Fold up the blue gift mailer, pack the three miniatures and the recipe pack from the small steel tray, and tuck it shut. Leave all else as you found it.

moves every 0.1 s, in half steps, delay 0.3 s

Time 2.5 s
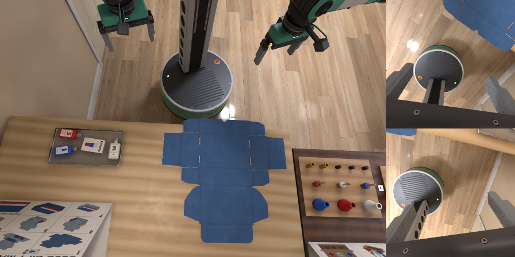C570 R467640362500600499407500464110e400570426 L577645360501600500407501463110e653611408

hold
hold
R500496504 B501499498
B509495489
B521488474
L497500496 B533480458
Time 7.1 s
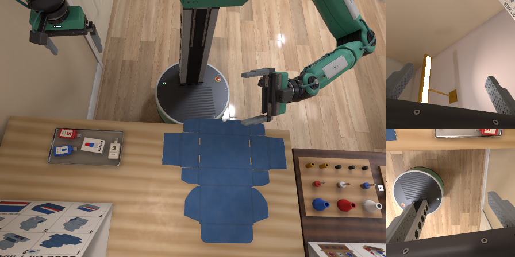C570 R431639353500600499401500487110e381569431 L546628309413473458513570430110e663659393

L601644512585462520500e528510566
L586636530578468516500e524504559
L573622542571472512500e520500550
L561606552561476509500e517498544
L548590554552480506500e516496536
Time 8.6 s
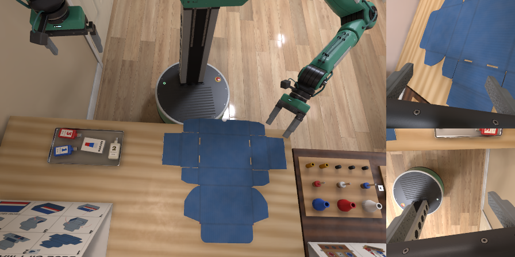C570 R431640353500600499401500487110e381569431 L594695317457557430486572568110e678663426

R496512507 L505500487507500495494
R494516506 L504500484508498493500
R494516506500500500496 L505502482507498492492
R493514508 L506502481509498491500
R492526510498502499493 L509506471513498489474
R482562515497502501500 L517512448522496480500
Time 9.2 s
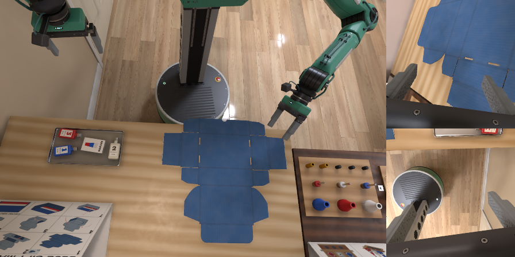C570 R430642354500600500401500487110e380570431 L595695314459561432487570571099e677663423

R473596519497502501491 L521520429531496474469
R471616520496502500500 L522526419535494469500
R474622518496502500489 L522536419538494468469
R481624514496502500500 L522546419537494470500
R487620511493502501487 L523560426534494471482
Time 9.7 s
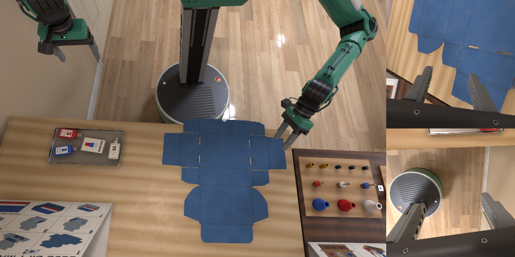C570 R426655356500600498401500489090e379573433 L598698303471577443495558581044e671662407

R494610506493504501500 L519578442527496476500
R510592494493504501487 L512586461517496482500
R537568470491504500500 L510584482508498490500
R564548446490504501490 L505572498
R581534428490504501500 L504560505
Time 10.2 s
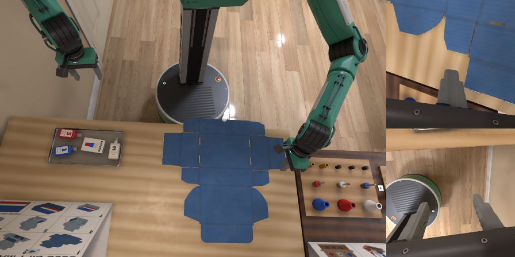C570 R421688359501600494400500491066e375583426 L603713282495595470502531595000e651659381

R588524419491504500492 L501548503
R593518414491504500500 L501538503
R596516414493504501492e565688419 L502528501
R599512413493504501500 L502516501
R598510410493502501493
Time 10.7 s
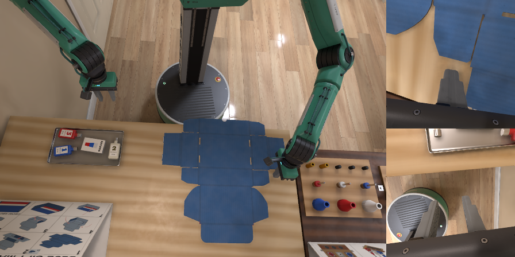C570 R437701344501599486400500495035e372624415 L604731280499596473503527596000e643665378

R598512410493502501500
R596512409493502501494
R597512412493502501500
R597512412493502501486
R594514413493504501500
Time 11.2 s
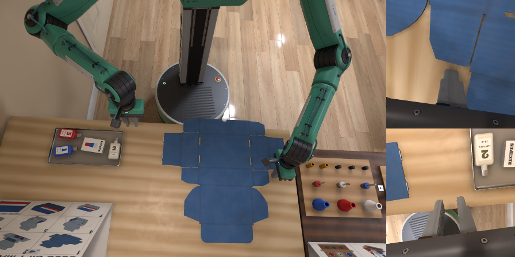C570 R461706320500598481400500498020e393662392 L604734280499596473502527596000e642666378

R594518413493504501500
R591524413493502501500
R586532419494502499500
R567542437494502499500
R544552458e551508478
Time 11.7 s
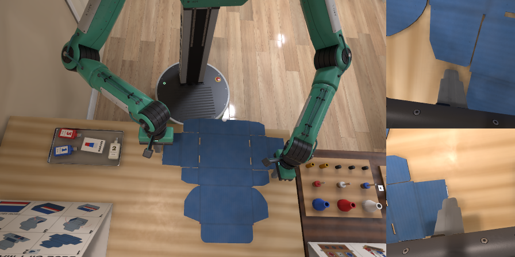C570 R486710297499597476400500501000e419674371 L604734280499596473502527596000e642666378

R521562479e526510494
R504566493
R497560501
R497548501
R497538501
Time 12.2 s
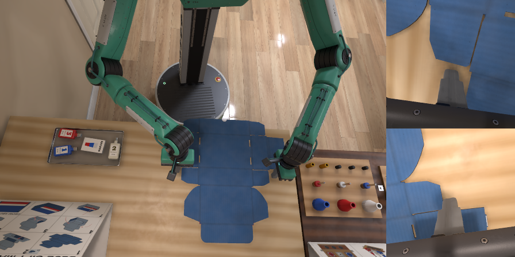C570 R502722282499596473400500503000e437677362 L604734280499596473502527596000e642666378

R499530502
R499516502
hold
hold
R500506512500500500500 L490506510
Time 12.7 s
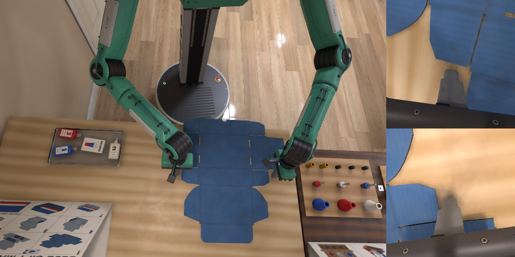C570 R501734282499596473400500503000e439680365 L604734280499596473502527596000e642666378

R502504522 L479502521
R509502530 L471502527
R512502532 L473500528
R502502533 L474500531
R489502537 L475500532
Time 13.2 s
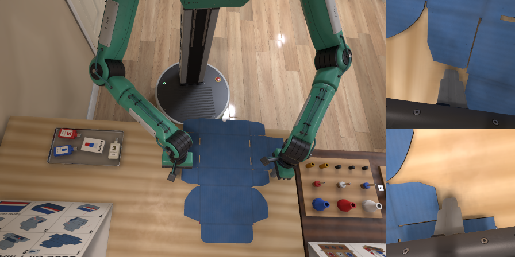C570 R502734283499596472400500503000e438681366 L602734281500596472502528596000e643666379

R479502543 L464500540
R468504549 L458500547e506508510
R464504553 L450500553e505508512
R460504556 L448500553
R460504556 L449500552
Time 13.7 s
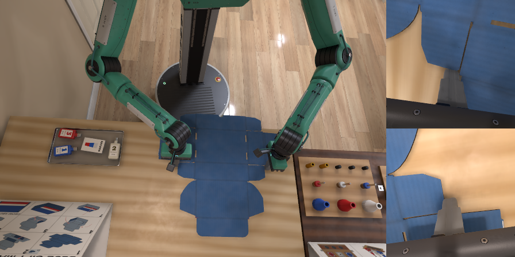C570 R500734292499596472400500503000e433682370 L597734289501596472502528596000e645668382

R464504553 L452500549501502503500
R470504545 L458500543
R478504536 L465500535
R487504523 L475500520
hold
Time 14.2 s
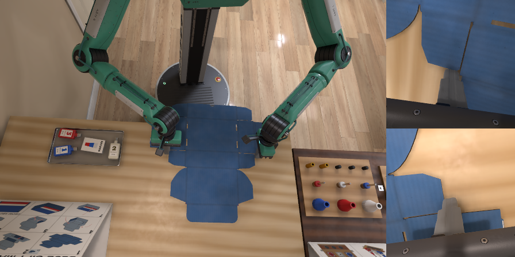C570 R490734304499596471400500503000e421682380 L587734301501596472503528596000e647671386

R501504507503500499500
hold
R500502504 L492498502
R495496502 L494484499
R489486499 L502470496501502503516
R483474489e491482488 L517468507509502505500
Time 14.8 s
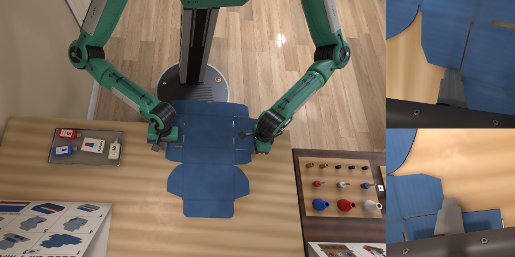C570 R487734307499596472400500503000e417682383 L585734304500596473503527596000e647672387

R482470479501500498500 L531480526517502507540
R489474457501500489500 L532490541522500510500
R497480439502500480500 L526494549526500510527
R499486427502500471500 L520496550525502509500
R500488422502500467500 L516498550523502508527
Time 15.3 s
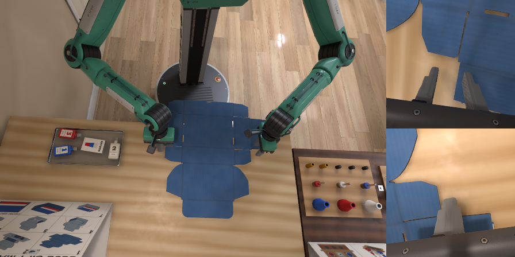C570 R484729304500596473400501503000e415679381 L588729307496598480503520598040e650669387

R499492419501500464500 L513500551516500504500
R500494418501500466500 L507500550510500503525
R503496420500500468500 L506508547
R508498420497500469500 L505516541
R512498417496500470500 L503526527
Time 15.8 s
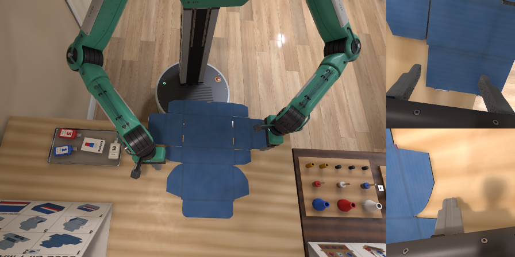C570 R484727283527593475404528503000e418678376 L593728320490599499503501600098e656668392

R515500419497502473500 L500528512
R522502423497502473500 L499516502493500501500
R528504429496502475500 L499502502484500500500
R538506443497500480500 L501500503479500500500
R549506461500498484500 L501498503478500502500
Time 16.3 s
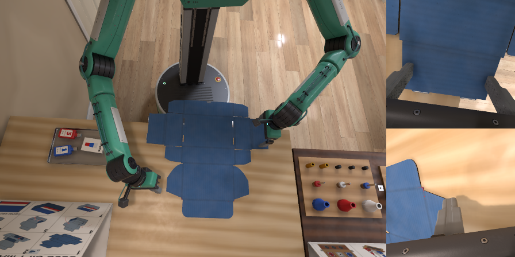C570 R486727262551582474415553503000e430677367 L593733327489599500503501600110e659670397

R559510476500498488500 L501500503478500502500
R563510485501500494500 L501500503479500500500
R566510493 L499500502487500499500
R563502498500500500500
R553496504 L500506500506500501500
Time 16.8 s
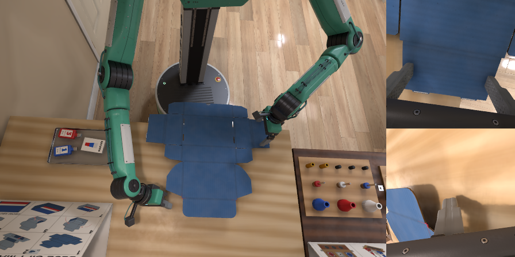C570 R498730250564572474425566502000e448673356 L593732327489598482503518598110e663670403

R539484503 L500508500516500500500
R523472508 L500510500519500499500
R513460509e483500502 L500510500519502499500
R507456513e476498503 L499514502519502499500
R504454514 L499514502519500499500
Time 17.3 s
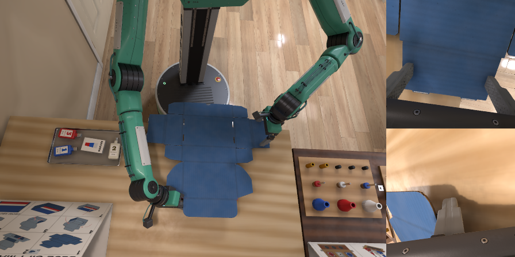C570 R511729249564572474425567502000e457672353 L593732327489598486502514599110e663670403

R505452519 L499514502512500500500
R504450525
R507440533
R506430542
R506418560501500503500
